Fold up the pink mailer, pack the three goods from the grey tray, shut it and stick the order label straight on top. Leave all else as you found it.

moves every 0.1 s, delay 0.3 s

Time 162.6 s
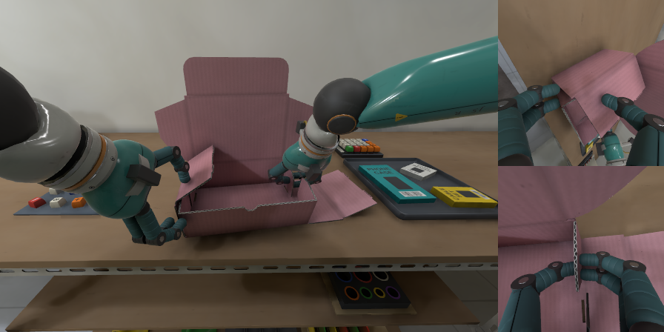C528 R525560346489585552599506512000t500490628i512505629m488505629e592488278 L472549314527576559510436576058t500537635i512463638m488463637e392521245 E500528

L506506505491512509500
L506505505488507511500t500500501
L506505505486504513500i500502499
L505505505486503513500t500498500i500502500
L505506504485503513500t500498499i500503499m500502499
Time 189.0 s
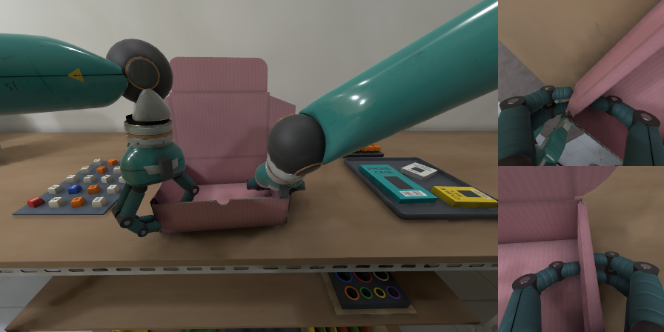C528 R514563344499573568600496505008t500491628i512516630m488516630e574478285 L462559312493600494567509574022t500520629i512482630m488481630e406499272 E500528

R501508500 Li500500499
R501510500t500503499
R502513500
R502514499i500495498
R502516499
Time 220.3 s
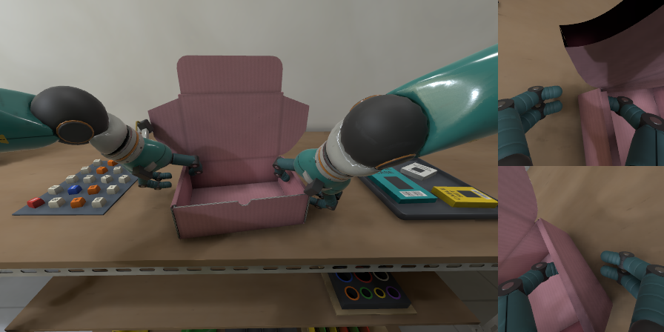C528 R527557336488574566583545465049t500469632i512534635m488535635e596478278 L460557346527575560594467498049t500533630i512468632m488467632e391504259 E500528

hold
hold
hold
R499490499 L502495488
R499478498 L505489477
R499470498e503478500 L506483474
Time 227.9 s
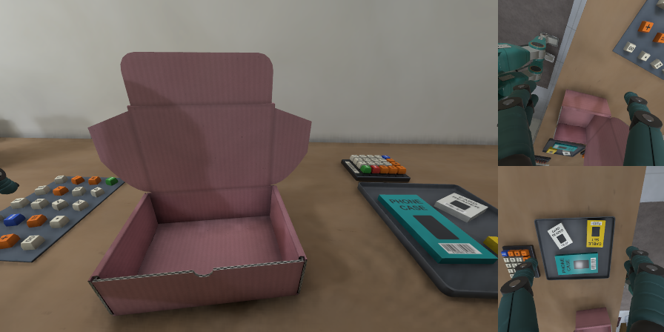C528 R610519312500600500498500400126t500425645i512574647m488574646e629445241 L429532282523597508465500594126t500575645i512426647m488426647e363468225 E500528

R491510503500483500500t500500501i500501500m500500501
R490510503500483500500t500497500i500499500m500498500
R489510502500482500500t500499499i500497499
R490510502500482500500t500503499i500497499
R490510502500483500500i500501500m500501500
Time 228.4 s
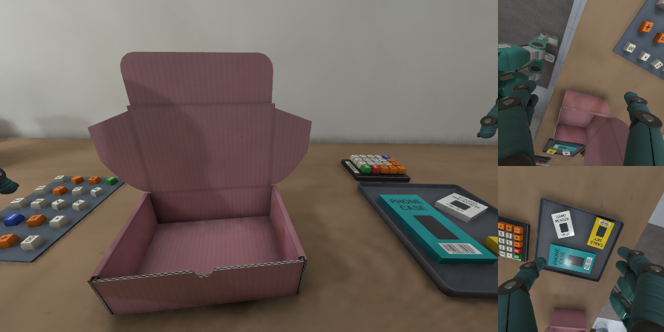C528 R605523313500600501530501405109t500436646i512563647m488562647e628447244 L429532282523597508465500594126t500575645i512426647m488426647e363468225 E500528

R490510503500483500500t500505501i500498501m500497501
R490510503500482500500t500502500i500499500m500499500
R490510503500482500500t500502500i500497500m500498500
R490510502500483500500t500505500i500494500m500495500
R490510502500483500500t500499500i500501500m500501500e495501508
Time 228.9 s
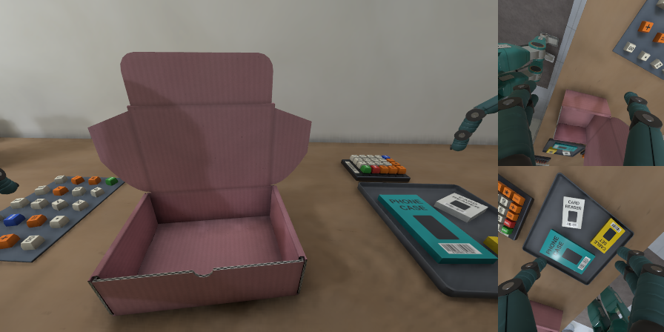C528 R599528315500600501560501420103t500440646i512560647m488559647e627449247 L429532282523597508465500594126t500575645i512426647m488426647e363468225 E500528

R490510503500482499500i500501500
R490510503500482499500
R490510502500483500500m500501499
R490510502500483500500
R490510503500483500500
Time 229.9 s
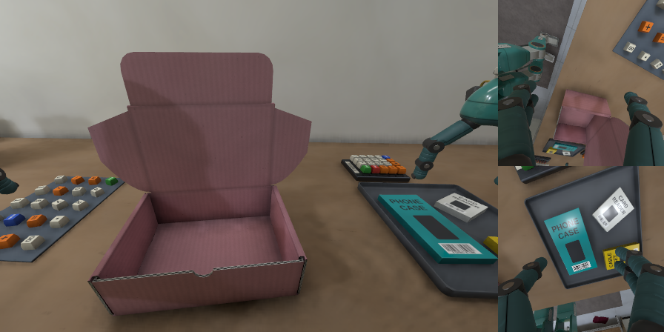C528 R589539317500600501596500471102t500440646i512558647m488559646e622454256 L429532282523597508465500594126t500575645i512426647m488426647e363468225 E500528

R494506501500490500500
R498502500500496500500
hold
hold
hold
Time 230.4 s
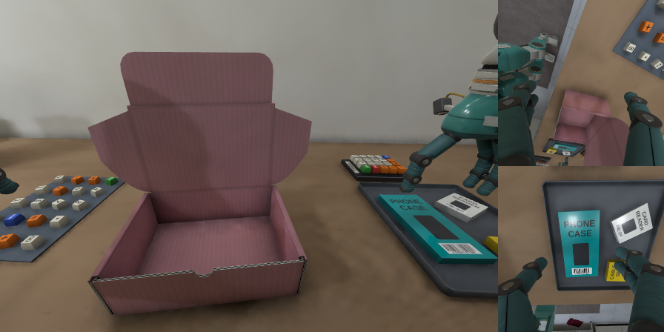C528 R584543319500600502600500499102t500440646i512558647m488559646e620457259 L429532282523597508465500594126t500575645i512426647m488426647e363468225 E500528

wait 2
R499517499499501500500t500503500m500498501
R498534498t500506500i500497500m500495501
R499537497499501500500t500502500i500500499m500498500e494515509
R499528499500501500500t500504500i500497500m500497500
R499522499t500499500i500499500m500501500
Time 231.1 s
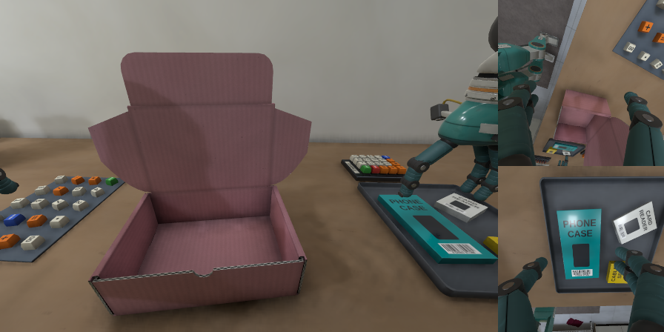C528 R584548318500600500600500499100t500441646i512558647m488558647e620458260 L429532282523597508465500594126t500575645i512426647m488426647e363468225 E500528

R500518499t500501500i500497500m500498500
R500510500t500498500i500501500m500501500
Ri500501500
R500500500i500501500
Rt500503500i500496500m500497500
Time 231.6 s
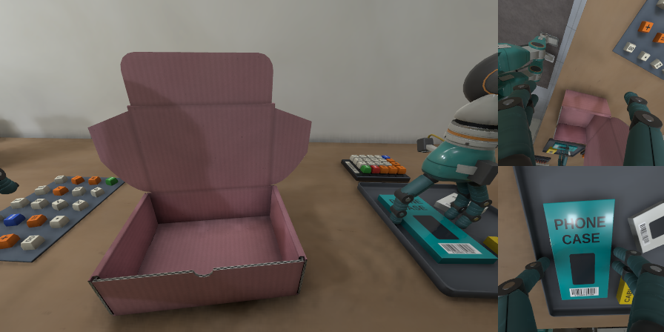C528 R583561318500600500600500498094t500444646i512555647m488555647e618465263 L429532282523597508465500594126t500575645i512426647m488426647e363468225 E500528

Rt500505500m500496500
Ri500495500
Ri500495500m500496500
Ri500495500m500496500
Rt500501500i500495500m500496500
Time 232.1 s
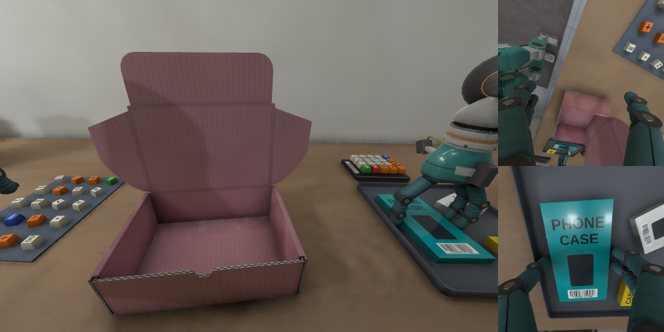C528 R583562318500600500600500498089t500446646i512553647m488553647e617466263 L429532282523597508465500594126t500575645i512426647m488426647e363468225 E500528

Rt500502500i500495500m500496500
Rt500503500i500499500m500496500
Rt500499500m500496500
Rt500501500i500499500m500499500
Rt500505500i500495500m500497500
R500501500t500510500i500493500m500495500
Rt500511500i500493500m500494500
Rt500511500i500492500m500492500
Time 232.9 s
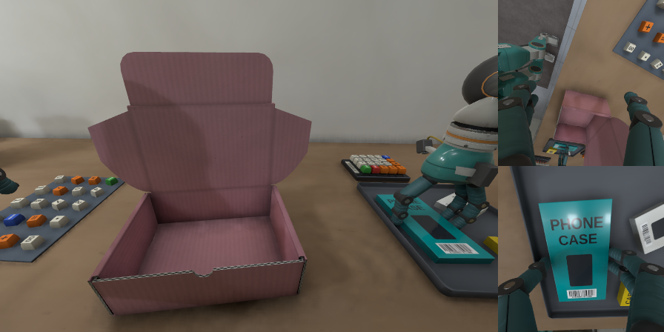C528 R583562318500600500600500498082t500448646i512547647m488547647e617466263 L429532282523597508465500594126t500575645i512426647m488426647e363468225 E500528

Ri500491500
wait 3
R500484500
R498468499500501500500
R491463497500505500500
R483470493500511500500
R476478491500515500500
R471483489500517500500
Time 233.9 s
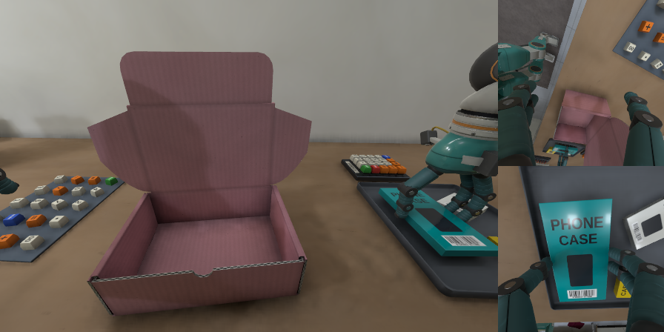C528 R583555317500600500600500497080t500449646i512546647m488547647e619462261 L429532282523597508465500594126t500575645i512426647m488426647e363468225 E500528

R469485487500518500500e492489506
R469485487500519501500e491488506
R469486488500519501500
R469487488500519500500
R468487489500519500500
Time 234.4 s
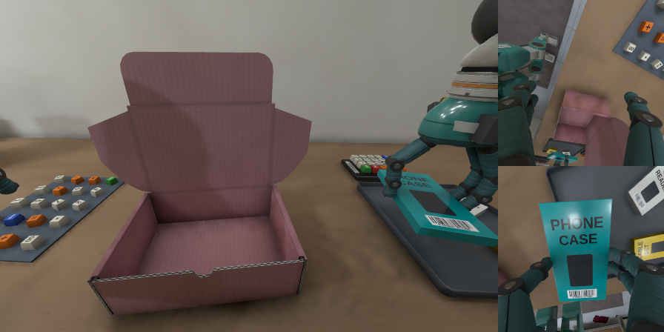C528 R570543312500600500596500471080t500449646i512546647m488547647e617455262 L429532282523597508465500594126t500575645i512426647m488426647e363468225 E500528

R467488490500519500500
R467490491500519501500
R465492492500519501500
R458493493500518500500e472494518
R450495493500517500500e464494522
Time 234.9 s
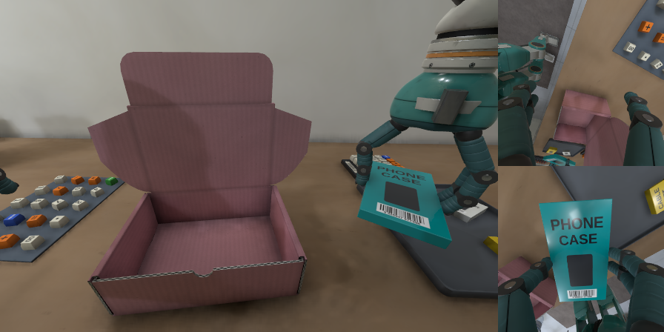C528 R553536306500600500579500439080t500449646i512546647m488547647e611451267 L429532282523597508465500594126t500575645i512426647m488426647e363468225 E500528

R446498495500517501500e459498523
R445501497500517501500e456502522
R446502499500517500500e453503519
R446503499500517500500
R446503499500517501500
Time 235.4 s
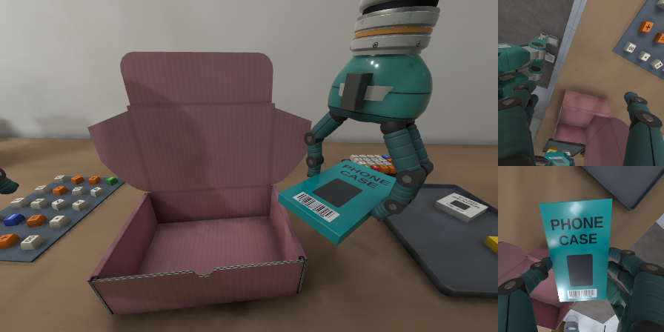C528 R529533301500600500555500417080t500449646i512546647m488547647e595449277 L429532282522597508465500594126t500575645i512426647m488426647e363468225 E500528

R446504499500517501500
R446503500501517501500
R450503499501516500500
R469501499500510500500
R489500500
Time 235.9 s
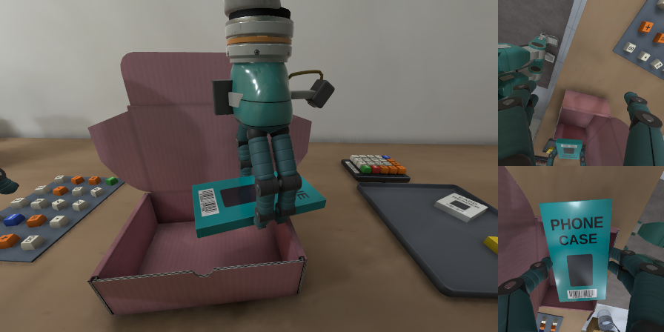C528 R500535301500600499526499403080t500449646i512546647m488547647e568452285 L429532282522597508465500594126t500575645i512426647m488426647e363468225 E500528

hold
hold
hold
hold
R500500499501500500500
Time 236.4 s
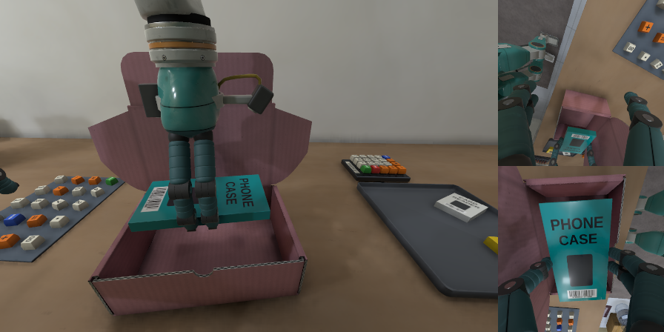C528 R486535300500600499511499401080t500449646i512546647m488547647e555454285 L429532282523597508465500594126t500575645i512426647m488426647e363468225 E500528

hold
hold
hold
R499515507
R498529513
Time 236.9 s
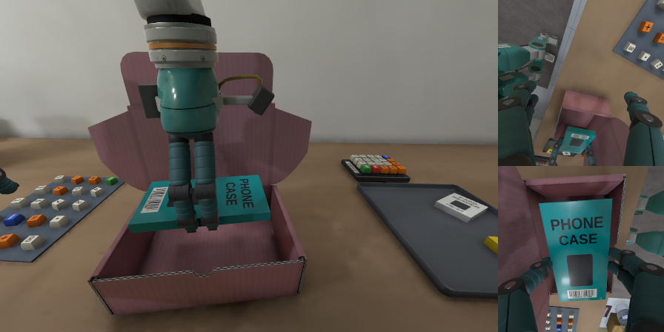C528 R486535300500600500511500401080t500449646i512546647m488547647e555453285 L429532282523597508465500594126t500575645i512426647m488426647e363468225 E500528

R499533510
R500529504500499500500
R500527500
R500527500
R500528500
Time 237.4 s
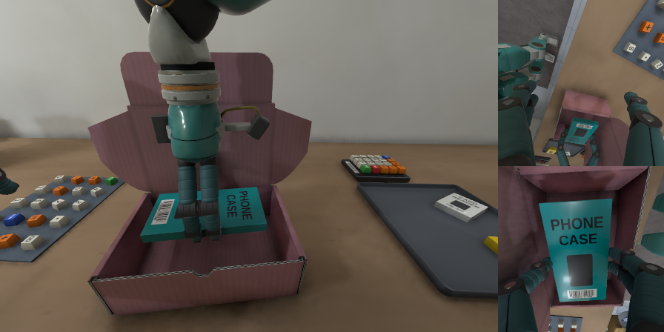C528 R485545304500600500511500401080t500449646i512546647m488547647e553460286 L429532282523597508465500594126t500575645i512426647m488426647e363468225 E500528

R499526500
R500516500
hold
R500499500
hold
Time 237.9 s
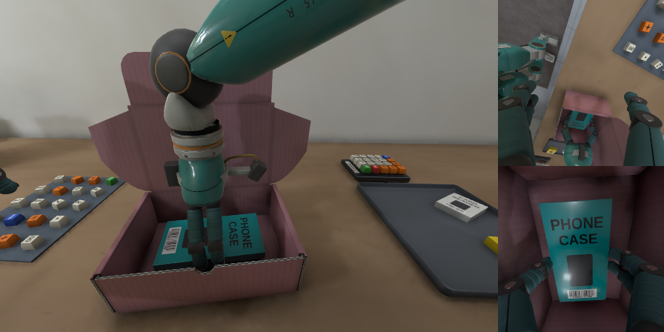C528 R485560304500600500512500401080t500449646i512546647m488547647e550470286 L429532282523597508465500594126t500575645i512426647m488426647e363468225 E500528

hold
hold
R500500499
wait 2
R500499500
hold
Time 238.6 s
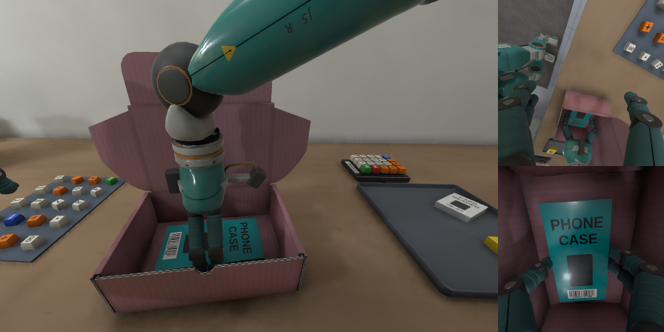C528 R485561304500600500512500401080t500449646i512546647m488547647e550471286 L429532282523597508465500594126t500575645i512426647m488426647e363468225 E500528

hold
R500501500
R500503500
R500505500
R500505500
R500500500
R500495500
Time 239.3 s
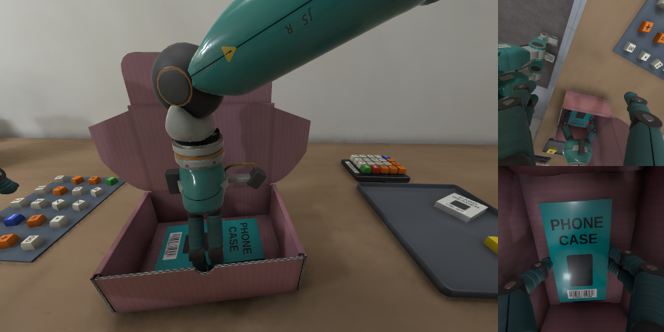C528 R485562304500600500512500401080t500449646i512546647m488547647e550471286 L429532282523597508465500594126t500575645i512426647m488426647e363468225 E500528

R500496500
hold
hold
hold
R500499500t500509500i500493500m500494500
